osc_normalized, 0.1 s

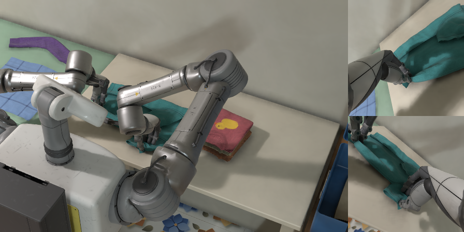R 494 8 818, 3 0 -100, 100 0 3, 23, tips 14 23 135, 25 63 136, 7 61 136, -11 59 132. L 557 226 837, -21 0 -98, -98 -1 21, 0, tips 17 -45 136, 26 -57 136, 9 -57 136, -11 -51 131. Base. Camera -679 -626 2219, 66 30 -69, 43 -90 2

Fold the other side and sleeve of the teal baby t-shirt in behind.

[0.007, -0.001, 0.000, 0.000, 0.000, 0.000, 0.90, 0.000, 0.000, 0.000, 0.000, -0.012, 0.001, 0.000, -0.013, 0.000, 0.000, -0.011, -0.003, 0.000, 0.000, 0.000, 0.000, 0.000, 0.000, 1.00, 0.000, 0.000, 0.000, 0.000, 0.000, 0.000, 0.000, 0.000, 0.000, 0.000, 0.000, 0.000, 0.000, 0.000, 0.000]
